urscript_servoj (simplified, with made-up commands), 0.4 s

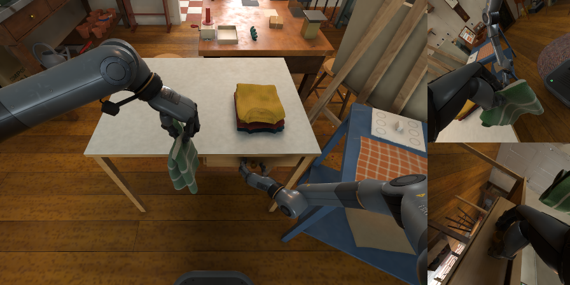R joints 44 45 -106 61 -99 -53 98, 574 -166 665, 98 -1 -21, 1 100 1, 53, tips 17 12 124, 27 82 125, 6 82 124, -16 82 121. L joints 51 67 -42 125 105 -69 -33, 472 79 988, -1 0 -100, 10 99 0, 5, tips 16 -31 124, 24 -53 125, 6 -54 125, -13 -48 121. Torso joints 640. Base. Head 0 52. Camera 149 0 1389, 60 0 -80, 0 -100 0
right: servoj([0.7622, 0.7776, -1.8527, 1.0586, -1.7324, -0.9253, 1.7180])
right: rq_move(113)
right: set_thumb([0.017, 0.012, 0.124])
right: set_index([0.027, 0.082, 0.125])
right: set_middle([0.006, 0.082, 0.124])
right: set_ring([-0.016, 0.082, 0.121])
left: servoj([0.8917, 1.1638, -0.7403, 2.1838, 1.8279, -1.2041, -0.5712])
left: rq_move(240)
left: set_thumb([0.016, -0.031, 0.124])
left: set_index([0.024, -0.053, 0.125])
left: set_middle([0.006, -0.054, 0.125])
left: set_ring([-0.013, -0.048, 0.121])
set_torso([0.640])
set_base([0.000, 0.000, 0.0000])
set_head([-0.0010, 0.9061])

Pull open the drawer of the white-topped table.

right: servoj([0.7661, 0.7728, -1.8557, 1.0449, -1.7393, -0.9277, 1.7358])
right: rq_move(128)
right: set_thumb([0.017, 0.016, 0.124])
right: set_index([0.027, 0.078, 0.125])
right: set_middle([0.006, 0.078, 0.124])
right: set_ring([-0.016, 0.078, 0.121])
left: servoj([0.8926, 1.1631, -0.7405, 2.1831, 1.8280, -1.2051, -0.5714])
left: rq_move(255)
left: set_thumb([0.019, -0.055, 0.117])
left: set_index([0.023, -0.041, 0.120])
left: set_middle([0.006, -0.046, 0.121])
set_base([0.000, 0.000, 0.0004])
set_head([0.0011, 0.9059])
